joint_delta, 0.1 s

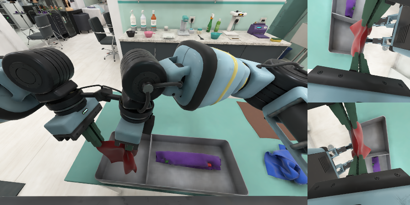R joints 116 10 -78 113 -78 85 21, 308 67 1046, -16 23 -96, 98 -9 -19, 3. L joints 100 47 -59 131 111 -101 -9, 319 160 1045, -21 -20 -96, -97 11 20, 4. Torso joints 435. Base. Head 0 46. Camera 179 0 1347, 70 0 -72, 0 -100 0

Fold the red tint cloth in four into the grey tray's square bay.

R500511490457480510447501 L516487472444461503448501 T502
